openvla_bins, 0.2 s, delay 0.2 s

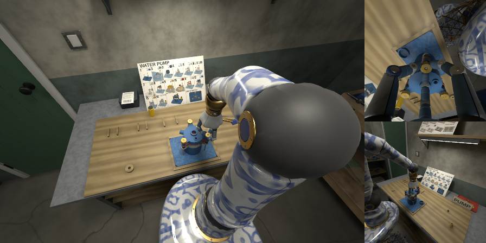R 116 56 651, 0 64 77, -70 55 -46, 20, tips 0 -17 147, 18 10 146, -14 8 146. Base. Camera 704, 0 -64 -77

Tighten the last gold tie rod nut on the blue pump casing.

129 128 129 128 181 194 7 128 128 128 128 128 128 128 128 128 128 128 128
